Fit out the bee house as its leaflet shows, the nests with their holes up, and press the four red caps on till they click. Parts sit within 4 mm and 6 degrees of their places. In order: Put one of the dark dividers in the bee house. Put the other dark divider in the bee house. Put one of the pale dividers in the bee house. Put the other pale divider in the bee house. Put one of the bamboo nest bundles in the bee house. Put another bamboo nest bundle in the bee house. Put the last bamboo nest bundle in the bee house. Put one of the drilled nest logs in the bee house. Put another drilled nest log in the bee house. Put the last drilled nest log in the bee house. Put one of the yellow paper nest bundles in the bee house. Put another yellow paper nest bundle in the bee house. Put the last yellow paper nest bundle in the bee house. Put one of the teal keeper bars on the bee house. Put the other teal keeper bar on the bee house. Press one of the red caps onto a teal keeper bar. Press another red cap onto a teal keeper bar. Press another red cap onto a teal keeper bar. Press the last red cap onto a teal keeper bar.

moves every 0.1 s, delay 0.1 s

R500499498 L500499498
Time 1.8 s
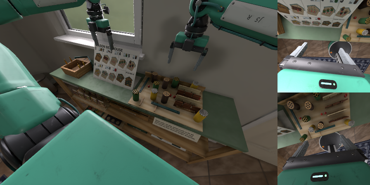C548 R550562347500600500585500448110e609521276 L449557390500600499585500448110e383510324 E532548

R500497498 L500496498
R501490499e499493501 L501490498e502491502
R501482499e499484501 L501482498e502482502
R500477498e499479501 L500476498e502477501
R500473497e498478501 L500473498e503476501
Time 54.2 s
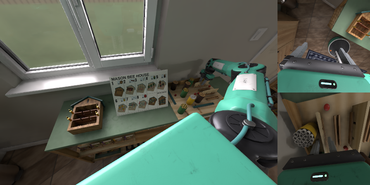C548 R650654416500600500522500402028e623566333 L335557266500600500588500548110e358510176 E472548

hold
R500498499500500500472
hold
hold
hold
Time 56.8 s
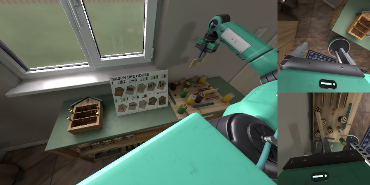C548 R601584398501600502550501413005e637556316 L335557266500600500588500548110e358510176 E472548

R447498480500490501500
R447498479500490501500e492492512 Le500499502
R447499479499490501500
R444499478500490501500
R445500479500490500500
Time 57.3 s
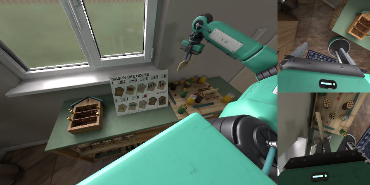C548 R573583388500600502565502424005e634553321 L335557266500600500588500548110e358510176 E472548

R447500480500490500500
R448500480500491500500
R448500480499491501500e478487523
R448499479500490501500e474484524
R448499479500490500500
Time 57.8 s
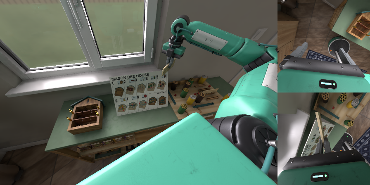C548 R544583377500600503578502437005e624548332 L335557266501600500588500548110e359510176 E472548

R448499480500491500500
R448500481500491501500
R449500480500491501500e461486524
R450499480500491500500e460484522
R450498480501490500500
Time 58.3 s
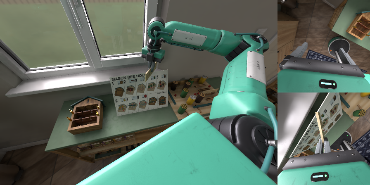C548 R515583366500600503588502452005e606540346 L335558266501600500588500548110e359510176 E472548

R449499480501490501500
R449500480500491501500
R450501481500491500500e450490515
R450501481501491500500
R450501480501491500500
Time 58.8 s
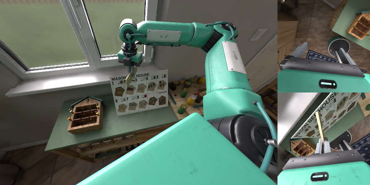C548 R486583356500600504595501469005e579534356 L335557266501600500588500548110e359510176 E472548

R451503480500491501500
R450504480500490501500
R451507481501490500500e446498501
R451508481501491500500e446499498
R451509481501491501500e447502495
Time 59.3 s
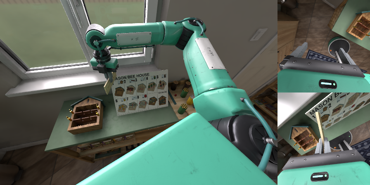C548 R458586345500600504599501487005e550532360 L335558266501600500588500548110e359510176 E472548

R452511481501491501500
R453515482500491500500
R454518483500492500500
R456522483501492501500
R457525483501492501500
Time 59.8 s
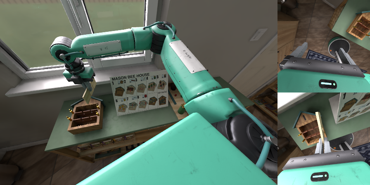C548 R430593335500600505600500503005e521535355 L335557266501600500588500548110e359510176 E472548

R460530485501492500500
R464535487501493500500
R469541489501494501500
R475545491500495501500
R483547494500497500500
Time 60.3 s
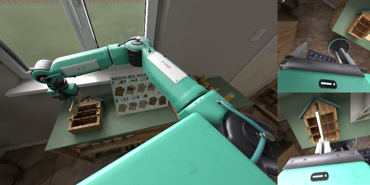C548 R408612327499600506598500518005e499546347 L336557266501600500588500548110e360510176 E472548

R489547496501498501500
R495537498501499501500
R499523499
R501511500
hold
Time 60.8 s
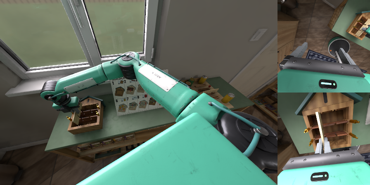C548 R402633324499600506598500521005e492559342 L336557266501600500588500548110e360510176 E472548

R502499500500499500500
hold
hold
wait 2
R502499500
R503499500
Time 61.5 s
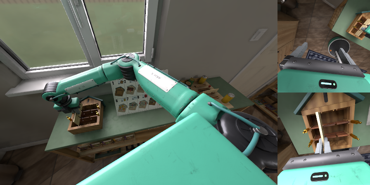C548 R402634325499600506598500522005e492560342 L336557266501600500588500548110e360510176 E472548

R503499500
hold
R502499500
hold
hold
R501501500
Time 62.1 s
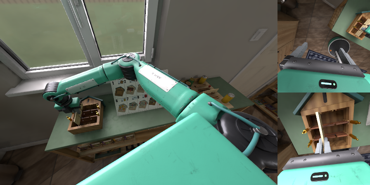C548 R402634325499600506598500522005e492559343 L336557266501600500588500548110e360510176 E472548

R501503501500501500500
R501504500
R501504500
R501504500
R502503499
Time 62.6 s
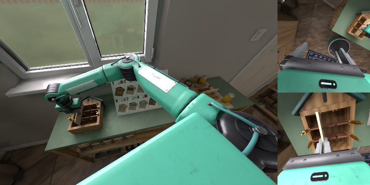C548 R402637325499600506598500521005e492561343 L336557266501600500588500548110e360510176 E472548

R502503498499500500500
R502503499497500500500
R501504500496500500500
R501504500497500499500
R502504500498500499500
